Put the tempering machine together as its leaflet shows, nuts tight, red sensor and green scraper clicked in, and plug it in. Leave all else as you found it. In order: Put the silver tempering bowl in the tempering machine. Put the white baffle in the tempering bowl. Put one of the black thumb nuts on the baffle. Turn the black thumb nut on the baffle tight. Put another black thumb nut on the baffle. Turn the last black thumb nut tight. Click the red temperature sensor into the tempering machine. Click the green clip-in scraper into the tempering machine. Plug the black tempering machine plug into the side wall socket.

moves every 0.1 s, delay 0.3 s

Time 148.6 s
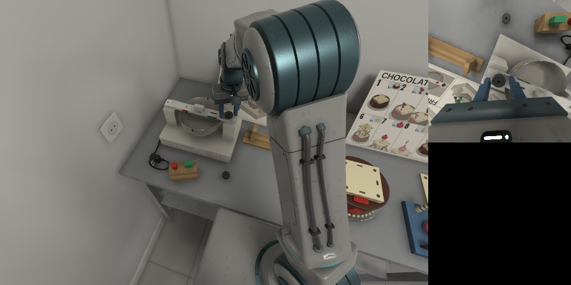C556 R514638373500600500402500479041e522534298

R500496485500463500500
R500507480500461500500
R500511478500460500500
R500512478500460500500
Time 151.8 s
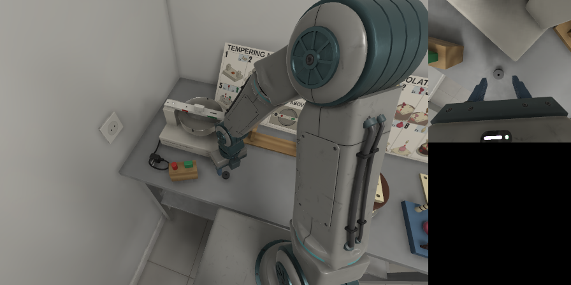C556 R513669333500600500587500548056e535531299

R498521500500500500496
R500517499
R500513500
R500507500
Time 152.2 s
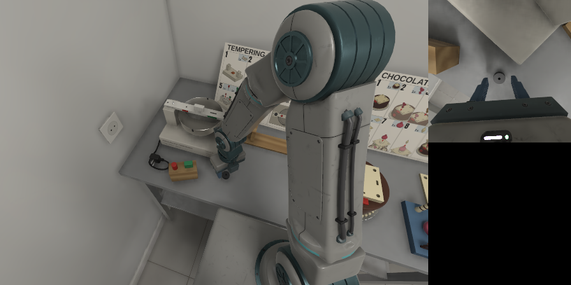C556 R512676332500600500587500548050e532535304

hold
hold
R500500500500500500460
R500500500500500500460
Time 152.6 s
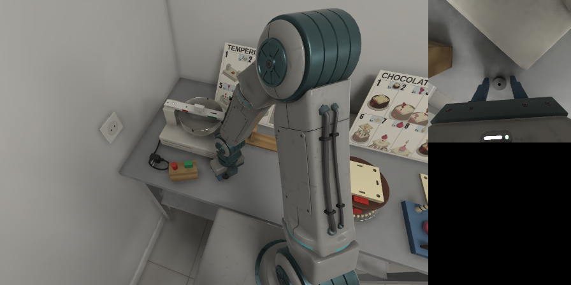C556 R512681332500600500588500548046e529539309

R500500500500500500471
hold
hold
hold
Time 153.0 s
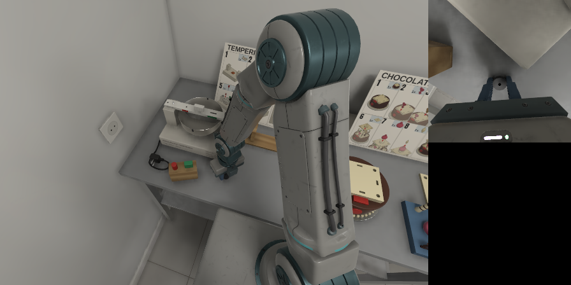C556 R512681332500600500588500548028e529539309

R500487500500499500500
R499472501500496500500
R497459504500485500500
R494452507500473499500
R492449510500467499500
R490449511499464500500
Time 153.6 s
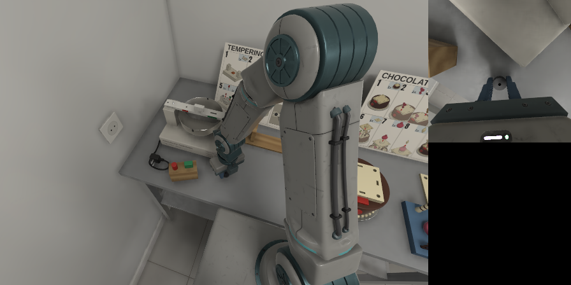C556 R512676333500600500586500550028e532536305

R486454515499462500500
R481462521500460500500
R476473526500458500500
R473481531500458500500
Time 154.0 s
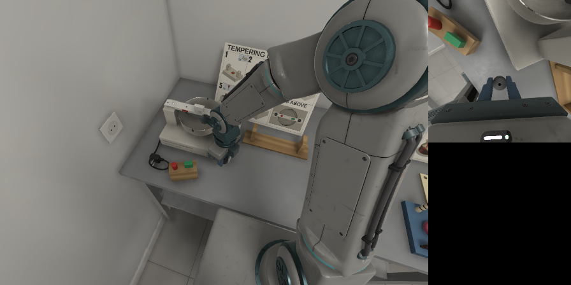C556 R508655337500600500556500583028e542527293

R471487534500459500500
R470489534500459500500
R470489533500459500500
R470489534500459500500
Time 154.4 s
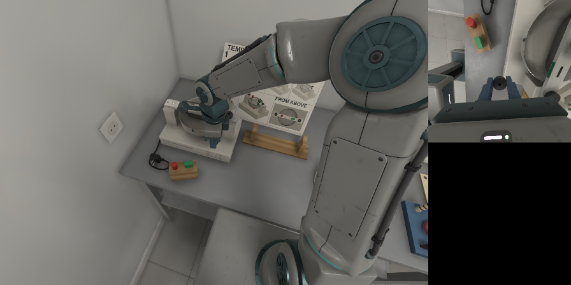C556 R499642347500600500498500600028e544528295

R470490534501459500500
R470490534501459500500
R470489534501459500500
R471489534500459500500
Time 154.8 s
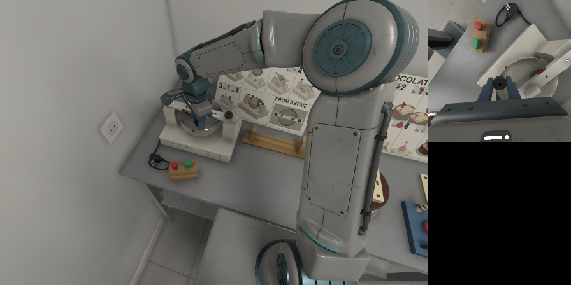C556 R486637362500600499441501581028e543537309

R471490533500459501500
R472491532500460501500
R476493528501465500500
R481497522501471500500
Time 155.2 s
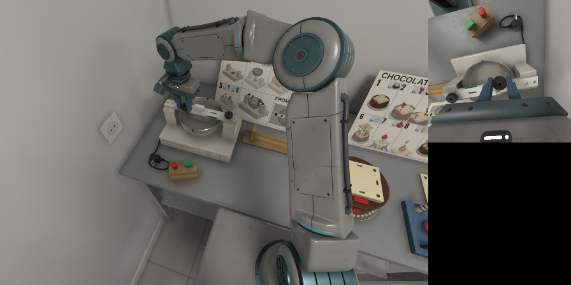C556 R473632376501600500405501532028e538550322

R488503512501480500500
R496509504500488500500
R500507501500494500500
hold
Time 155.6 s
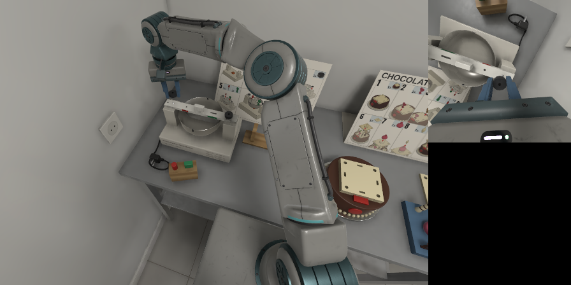C556 R463630388500600500402500481028e528563331

hold
hold
hold
hold
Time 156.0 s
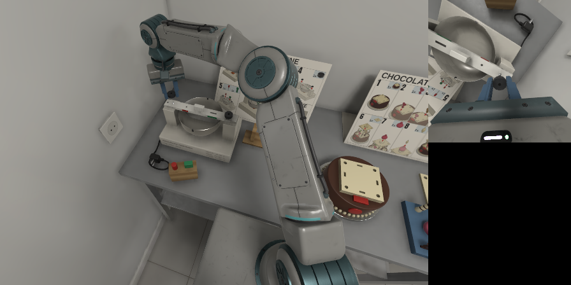C556 R461632389500600500405500470028e527565332

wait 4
R500509499
R499517499
R499517500
R500511500
R500508500
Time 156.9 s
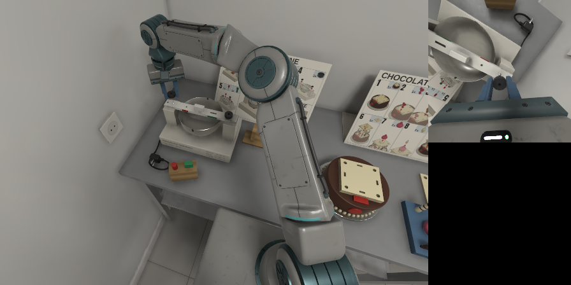C556 R461633389500600500405500470028e527565332

R500506500
R500505500
R500504500
hold
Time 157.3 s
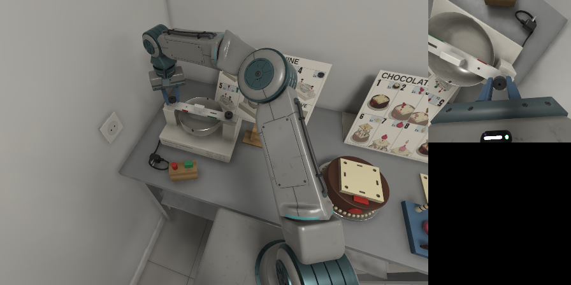C556 R461639389500600500405500470028e527567333

R500503500
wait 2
R499503500500523500500
R499503500500546501500
R499502500501556500500
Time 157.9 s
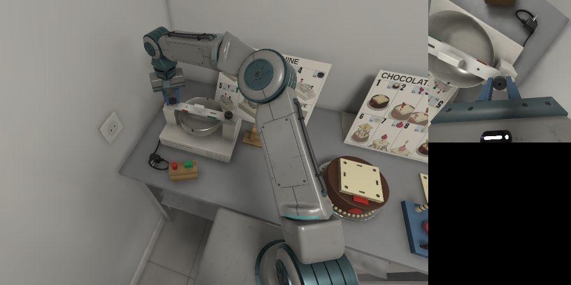C556 R461640389500600500405500470028e527568334

R500502500500557500500
R500502500500557500500
R500502500500557500500
R500502500500557500500
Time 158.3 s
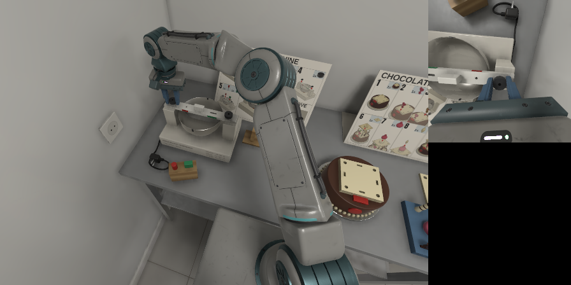C556 R461640389500600500403500522028e525565332

R500502499500557500500
R500502499500558500500
R500501499500558500500
R500501499500557501500
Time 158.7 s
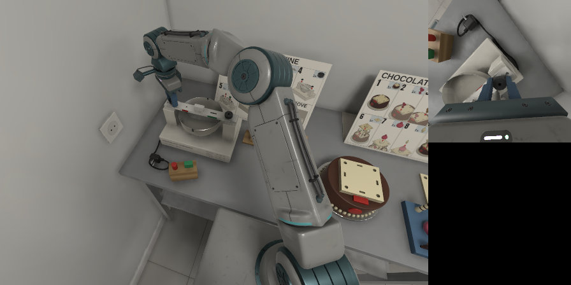C556 R461640389500600500451500587028e521562329

R500501498500557501500
R500501498500557500500
R500501498499557500500
R500501498499557500500
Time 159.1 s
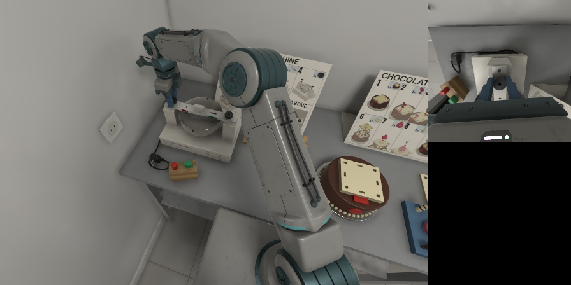C556 R461641390500600500532500595028e517560325

R500501497499557500500
R499500497499557500500
R499500497499557501500
R499500497499557501500
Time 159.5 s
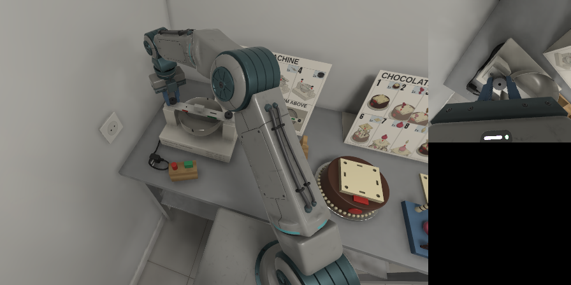C556 R461641390500600500592500539028e513559322

R498500497499557501500
R498500497500557501500
R498500497500557501500
R497500498500557501500
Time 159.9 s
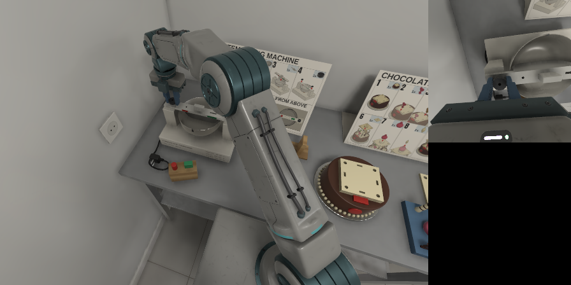C556 R461641390501600500591500458028e508558319

R497500498500557501500
R497499498500557502500
R497499498500557502500
R497499499500557501500
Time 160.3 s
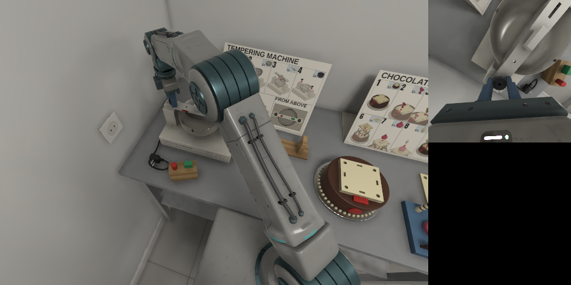C556 R462641390501600500530500405028e504558316

R497499499500553500500
R497499499500534501500
hold
hold
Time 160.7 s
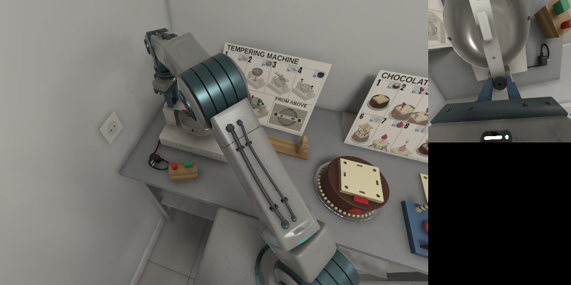C556 R462641389500600500449500414028e499559313

hold
R497499499500477500510
R497499499500454500500
R500500500500444500500
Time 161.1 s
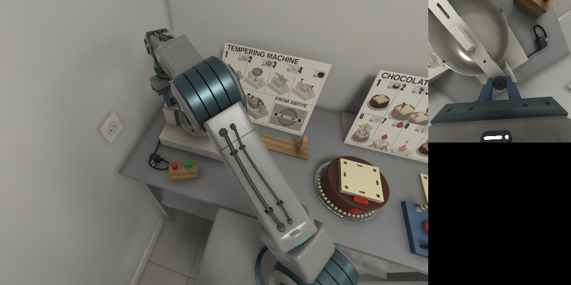C556 R462641389500600500426500433028e498559312

R501499500500443501500
R500499500500444501500
R501500500501444500500
R501500500501444500500
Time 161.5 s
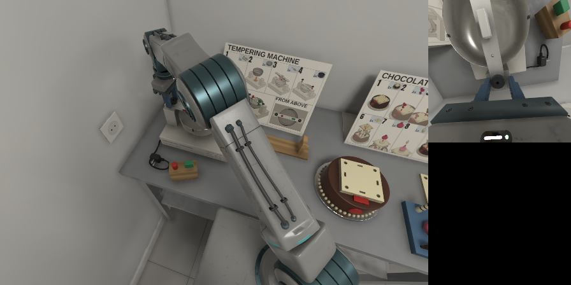C556 R461641389501600500471500404038e500558314

R501500500500443500500e514500509
R500500500500443499500
R500500500500444499500
R500500500500444500500
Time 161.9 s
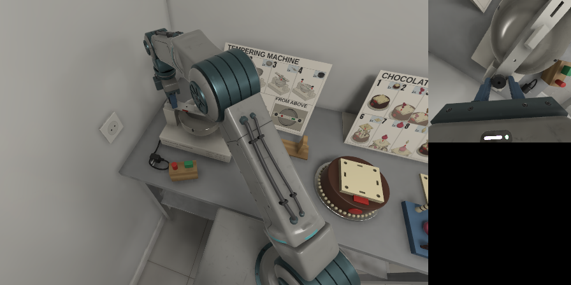C556 R461641389500600500551500414038e505557316

R500500500500443500500
R501500500500443500500
R500500500500444500500
R500500500500444500500
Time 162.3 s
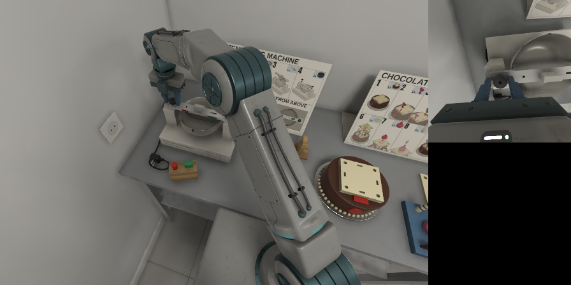C556 R461641389500600500598500480038e510558320

R501500500500444500500
R501500500500444499500
R500500499501443500500
R500500499500443500500
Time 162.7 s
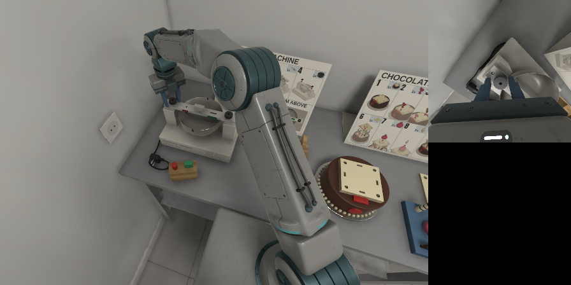C556 R461641389500600500580500560038e514559323

R501500500500444500500
R500500500500444500500
R500500500501443500500
R501500500501443500500
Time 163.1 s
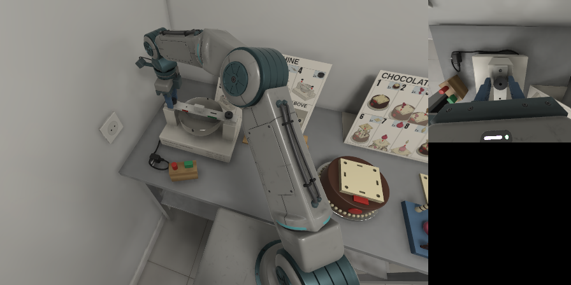C556 R461641389500600500509500600038e518560326

R501500500500444500500e511508509
R500500500500444499500
R500500500500444500500
R500500499500443500500
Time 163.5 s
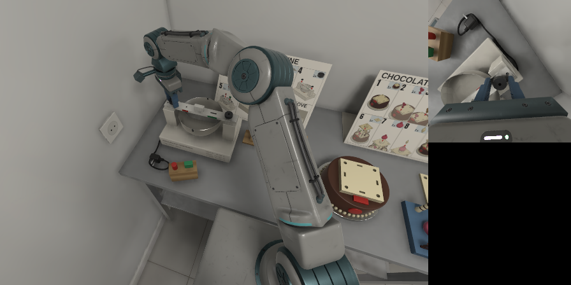C556 R461641389500600500432500573038e522562329

R501500500500447500500
R501500500500467500500
R500500500500492500462
R500500500500521500500
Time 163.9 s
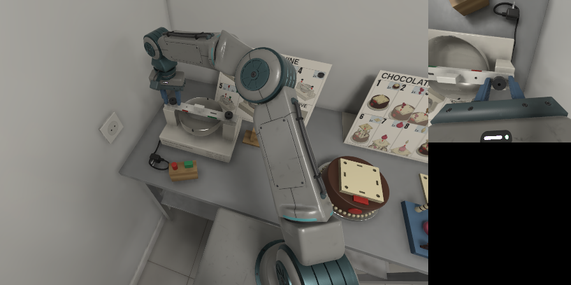C556 R461641389500600500400500499038e526566332

R500500500500544500500
R499500500500555500500
R500500500500557500500
R500500500500557500500
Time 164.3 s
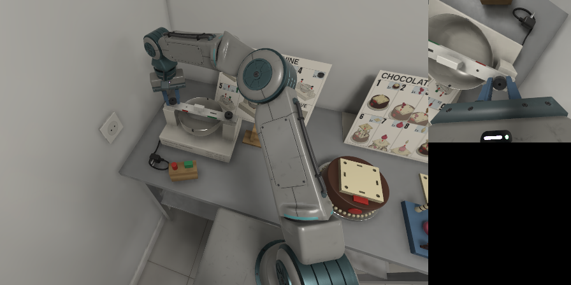C556 R461641389500600500401500483028e526567333

R500500500500557500500
R500500500500556500500e494495494
R500500499500556500500
R500499499500557500500
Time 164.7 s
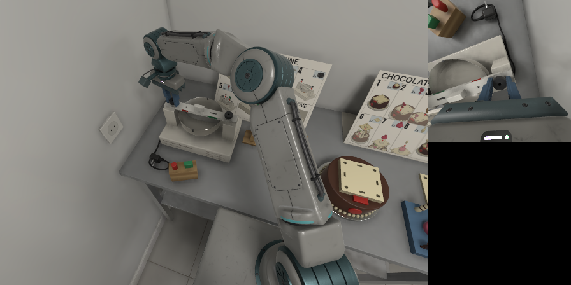C556 R461641389500600500420500561028e523564330

R500499499500557500500
R500499499500557500500
R500499498500556500500
R500499498500556500500
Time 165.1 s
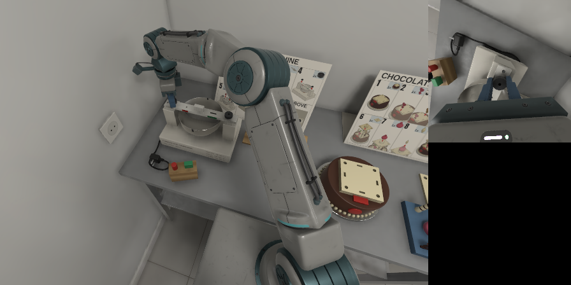C556 R461641389500600500492500600028e519561327

R500499498500557500500
R500499498500557500500
R500499498500556500500
R499499497500556501500
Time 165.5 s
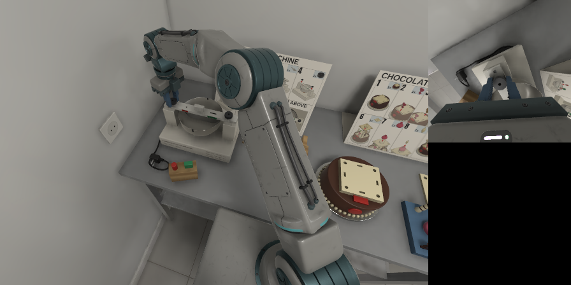C556 R461641389500600500568500573028e515560324

R499499497500556501500
R499499497500557501500
R498499497500557501500
R498499497500556501500
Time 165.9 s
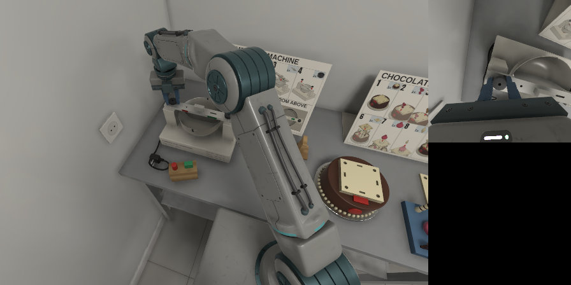C556 R461641390500600500600500498028e511558320

R498499498500556501500
R497499498500556501500
R497499498500556501500
R497499498500556501500
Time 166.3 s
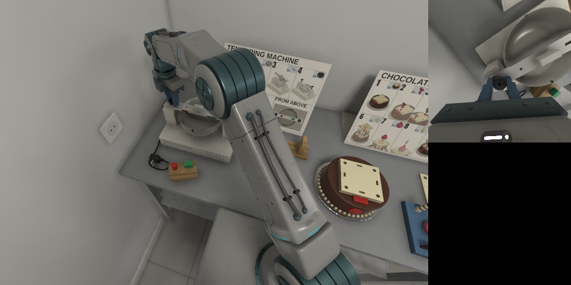C556 R461641390501600500565500424028e506558317

R497499498500557501500
R497499498500557501500
R497499499500552501500
R497499499500533501500
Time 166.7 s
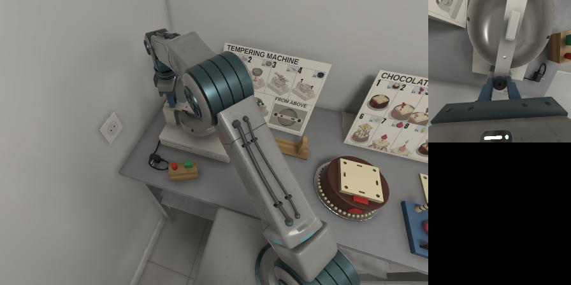C556 R462641389501600500488500401028e501558315

hold
hold
hold
R497499499501476501510
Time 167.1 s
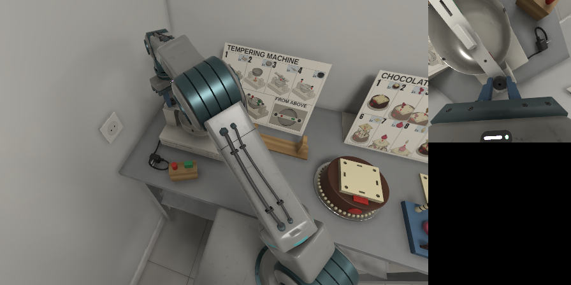C556 R462641389501600499427500432028e498559313

R497499499501453501500
R499499500500444500500
R501500500500443500500
R501500500500443500500
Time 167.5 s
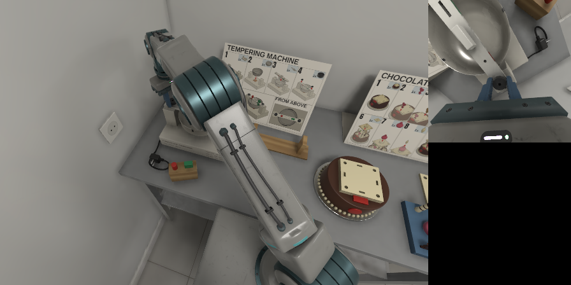C556 R461641389500600500434500425038e498559313

R501499500500444500500
R501499500500444500500
R501500500500443500500
R500500500500443500500
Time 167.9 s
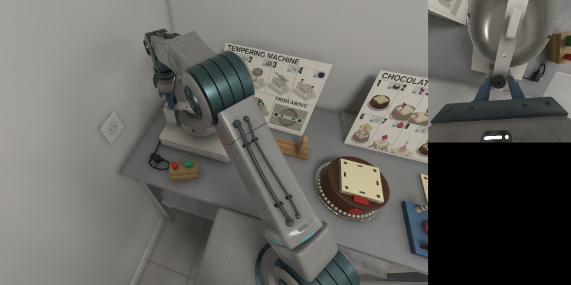C556 R461641389500600500512500401038e503558315

R500500500500444500500e513502509
R500500500500444500500
R501500500501444500500
R500500499501443500500
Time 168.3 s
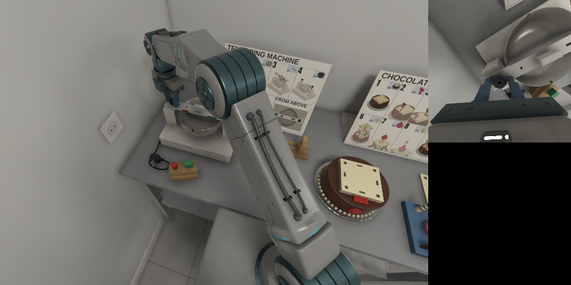C556 R461641389500600500582500443038e507558318

R500500499500443500500
R500500500500444499500
R500500501500444499500
R500500500500444500500
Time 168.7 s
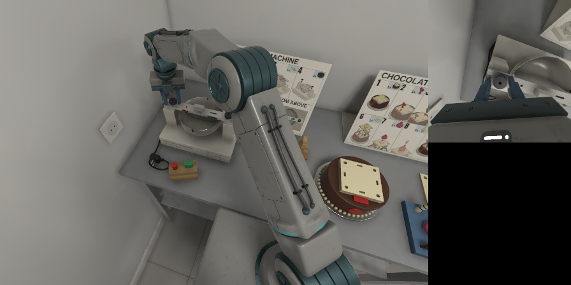C556 R461641389500600500598500522038e513558321

R501500500500443500500
R501500500500443500500
R500500500500444500500
R500501500500444500500
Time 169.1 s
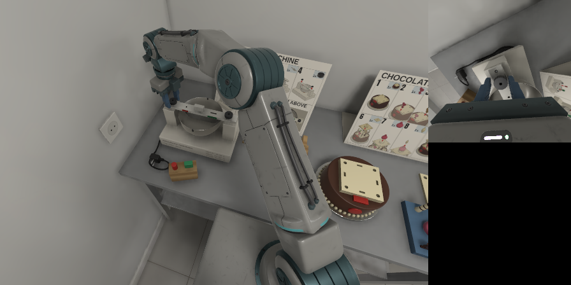C556 R461641389500600500549500587038e517560325

R501500500501444500500
R501500500501443500500
R500500499500443500500
R500500500500444499500
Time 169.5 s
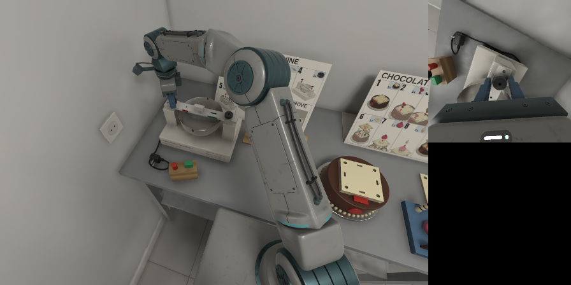C556 R461641389500600500468500595038e520562328

R500500500500444500500e510509508
R501500500500443500500
R501501500500447500500
R500500500500467500500
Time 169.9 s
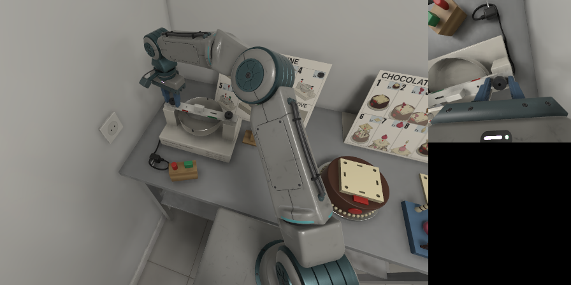C556 R461641389500600500408500540038e524564330

R500500499500492500462
R500499500500521500500
R499499499500544500500
R499499499500555500500
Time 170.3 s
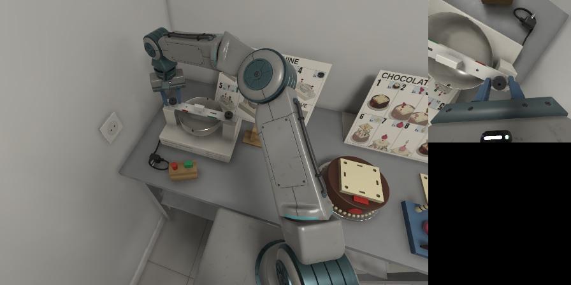C556 R461641389500600500404500471038e527567333

R500499500500557500500
R500499500500557500500
R500499500500557501500
R500499499500556501500
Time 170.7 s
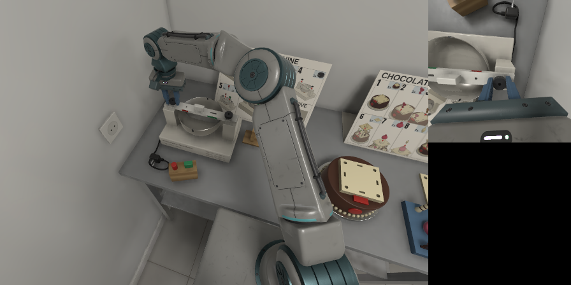C556 R461641389500600500403500523027e525565331

R500499499500556500500
R500499499500557500500e494495494
R500499499501557500500
R500499499500556500500
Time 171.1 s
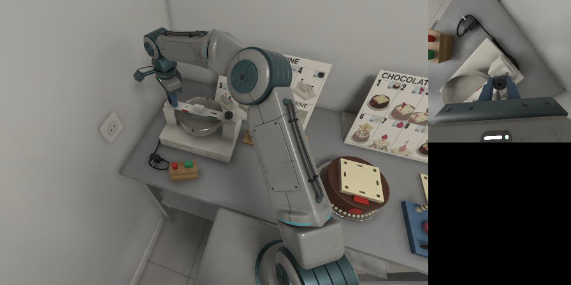C556 R461641389500600499452501588027e521562328

R500499499500556500500
R500499498500557500500
R500499498500557500500
R499499498500556500500
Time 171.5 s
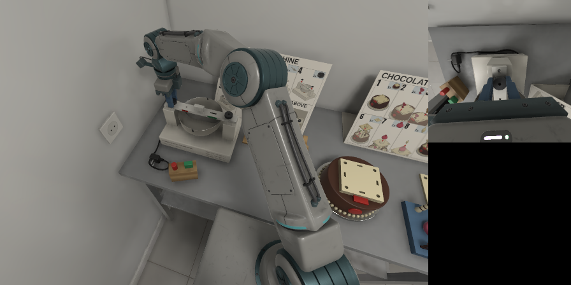C556 R461641389500600500533500595027e517561326

R499499498500556500500
R499499498500557500500
R499499498500557500500
R499499498500556501500
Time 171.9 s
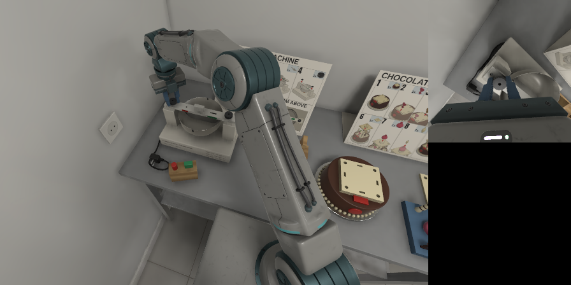C556 R461641390500600500592500539027e513559322

R498499498500556500500
R498499498500557500500
R498499498500557501500
R498499498500556501500
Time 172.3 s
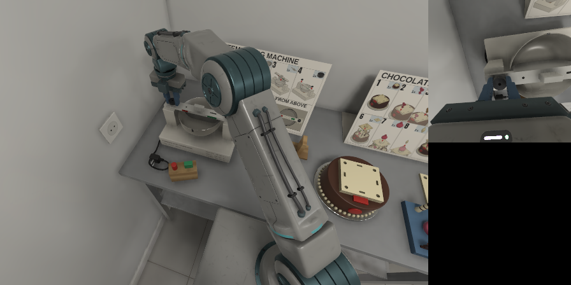C556 R461641390500600500591500458027e509558319

R498499498500556501500
R497499498500556501500
R497499498500556501500
R497499498500556501500
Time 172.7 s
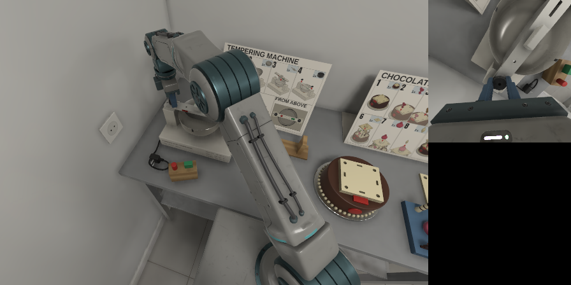C556 R461641389501600500529500404027e504558316

R497499499500553501500
R497498499500534501500
hold
hold
